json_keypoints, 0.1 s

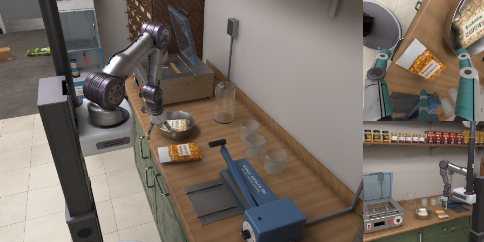R 297 171 131, 20 14 -97, 97 6 21, 119, tips 0 -68 123, 60 35 123, -60 35 123. Camera 0 -934 939, 28 79 -55, 94 -33 0
{"arm": {"points": [272.4, 153.7, 246.9, 228.9, 166.3, 115.8, 364.6, 175.3, 145.5], "thumb": [0.0, -68.4, 123.1], "index": [60.1, 34.7, 123.5], "middle": [-60.1, 34.7, 123.1]}}

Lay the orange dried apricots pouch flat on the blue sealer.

{"arm": {"points": [282.9, 151.6, 242.0, 238.7, 157.4, 110.6, 373.5, 176.6, 139.9], "thumb": [0.0, -68.4, 123.6], "index": [60.0, 34.7, 123.5], "middle": [-59.7, 34.6, 123.3]}}
